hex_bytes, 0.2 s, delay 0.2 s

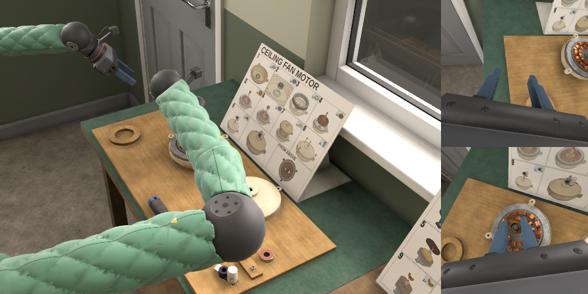R -71 784 1207, 29 77 57, 89 0 -45, 22. L -287 778 1424, 68 72 15, 22 0 -98, 50. Base. Camera 936, 0 60 80, 100 0 0

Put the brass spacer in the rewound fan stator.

76D80D8A9800800800FFF8008008008008008008AB800800800
